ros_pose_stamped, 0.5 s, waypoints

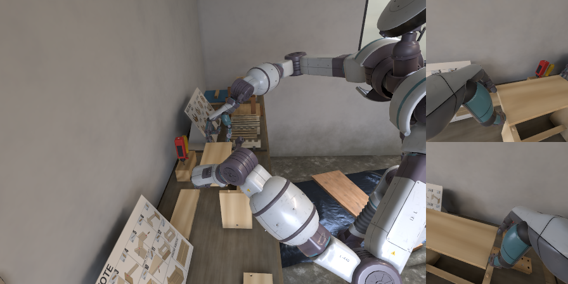R 693 -153 1088, 0 42 -91, 100 -1 -1, 38, tips 19 18 153, 21 98 155, 8 54 93. L 692 173 1091, 0 -55 -83, -100 1 -1, 38, tips 21 -18 153, 21 -99 154, 8 -54 93. Base. Camera 536 945 1704, 14 -86 -49, -99 -11 -9
right_pose: {position: {x: 0.6931, y: -0.1527, z: 1.0883}, orientation: {x: -0.695, y: -0.686, z: -0.149, w: 0.154}}
right_gripper: {position: 0.0384}
right_thumb: {thumb_x: 0.0195, thumb_y: 0.0176, thumb_z: 0.1534}
right_index: {index_x: 0.0212, index_y: 0.0984, index_z: 0.1546}
right_middle: {middle_x: 0.0083, middle_y: 0.0544, middle_z: 0.0928}
left_pose: {position: {x: 0.6915, y: 0.1727, z: 1.0911}, orientation: {x: 0.674, y: -0.680, z: 0.206, w: 0.203}}
left_gripper: {position: 0.0382}
left_thumb: {thumb_x: 0.0207, thumb_y: -0.0176, thumb_z: 0.1530}
left_index: {index_x: 0.0214, index_y: -0.0985, index_z: 0.1542}
left_middle: {middle_x: 0.0081, middle_y: -0.0540, middle_z: 0.0927}
base: {forward: 0.0000, left: 0.0000, turn_left: 0.000}

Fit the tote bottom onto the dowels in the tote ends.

right_pose: {position: {x: 0.6721, y: -0.1430, z: 1.0867}, orientation: {x: -0.688, y: -0.690, z: -0.156, w: 0.162}}
right_gripper: {position: 0.0238}
right_thumb: {thumb_x: 0.0385, thumb_y: 0.0226, thumb_z: 0.1529}
right_index: {index_x: 0.0257, index_y: 0.0928, index_z: 0.1548}
right_middle: {middle_x: 0.0083, middle_y: 0.0545, middle_z: 0.0926}
left_pose: {position: {x: 0.6716, y: 0.1568, z: 1.0870}, orientation: {x: 0.668, y: -0.681, z: 0.214, w: 0.211}}
left_gripper: {position: 0.0391}
left_thumb: {thumb_x: 0.0377, thumb_y: -0.0166, thumb_z: 0.1540}
left_index: {index_x: 0.0249, index_y: -0.0988, index_z: 0.1553}
left_middle: {middle_x: 0.0081, middle_y: -0.0549, middle_z: 0.0930}
base: {forward: -0.0004, left: 0.0007, turn_left: 0.000}
